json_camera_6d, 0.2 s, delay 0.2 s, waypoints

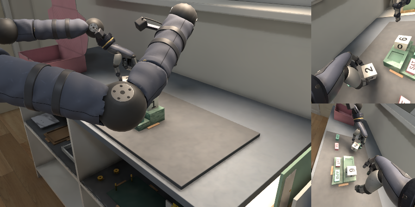R 13 -84 881, -12 90 41, -16 -43 89, 42, tips 15 8 124, 15 85 125, 6 43 74, -10 40 66, -21 39 60. L -108 -103 1101, 9 97 20, -98 12 -14, 25, tips 15 -20 124, 15 -74 125, 6 -45 63, -10 -42 56, -22 -42 51. Camera 487, -2 -90 -44
{"right": {"position": [0.013, -0.084, 0.881], "rotation": [-0.979, -0.038, -0.198, -0.163, -0.429, 0.888], "gripper": 0.042, "thumb": [0.015, 0.008, 0.124], "index": [0.015, 0.085, 0.125], "middle": [0.006, 0.043, 0.074], "ring": [-0.010, 0.040, 0.066], "little": [-0.021, 0.039, 0.060]}, "left": {"position": [-0.108, -0.103, 1.101], "rotation": [0.164, 0.188, -0.968, -0.983, 0.118, -0.143], "gripper": 0.025, "thumb": [0.015, -0.020, 0.124], "index": [0.015, -0.074, 0.125], "middle": [0.006, -0.045, 0.063], "ring": [-0.010, -0.042, 0.056], "little": [-0.022, -0.042, 0.051]}}

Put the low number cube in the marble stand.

{"right": {"position": [0.012, -0.084, 0.881], "rotation": [-0.979, -0.023, -0.203, -0.174, -0.428, 0.887], "gripper": 0.042, "thumb": [0.015, 0.007, 0.124], "index": [0.014, 0.086, 0.125], "middle": [0.006, 0.044, 0.074], "ring": [-0.010, 0.040, 0.065], "little": [-0.021, 0.039, 0.059]}, "left": {"position": [-0.106, -0.106, 1.084], "rotation": [0.066, 0.314, -0.947, -0.996, 0.083, -0.042], "gripper": 0.010, "thumb": [0.016, -0.042, 0.119], "index": [0.017, -0.053, 0.120], "middle": [0.006, -0.044, 0.063], "ring": [-0.010, -0.043, 0.056], "little": [-0.021, -0.041, 0.052]}}
